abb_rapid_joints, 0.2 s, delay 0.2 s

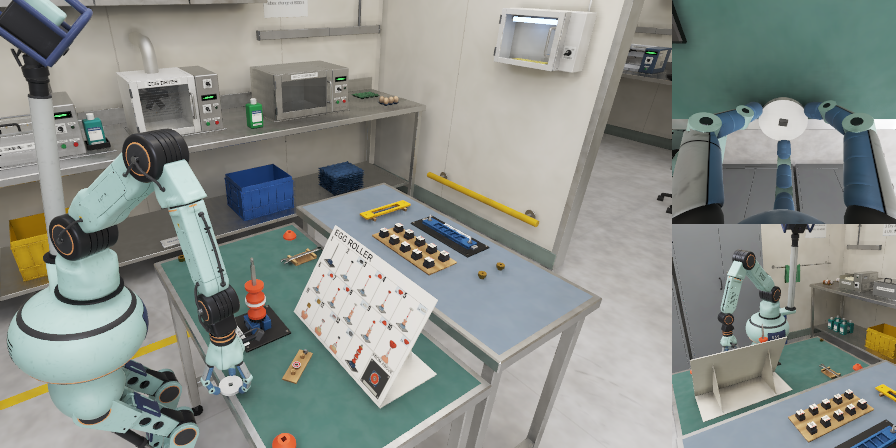R joints 61 38 117 21 21 39, 175 -386 14, 0 -1 -100, -50 -87 0, 54, tips 0 -36 146, 30 17 146, -29 17 147. Torso joints 262. Base. Camera -50 -1179 902, 49 72 -48, 83 -56 1
MoveAbsJ [61.3,38.4,117.4,21.1,21.0,38.8], vmax, fine, tool0;
g_MoveTo 53.7;
Set_thumb [0.0,-36.2,146.3];
Set_index [30.3,17.0,146.2];
Set_middle [-29.1,16.8,146.5];
Set_torso [262.1];
Set_base [0.0,0.0,0.0];

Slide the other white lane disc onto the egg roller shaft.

MoveAbsJ [61.3,37.0,117.7,19.5,21.9,40.5], vmax, fine, tool0;
g_MoveTo 37.8;
Set_thumb [0.0,-29.7,144.8];
Set_index [20.7,12.3,143.4];
Set_middle [-19.8,11.1,143.7];
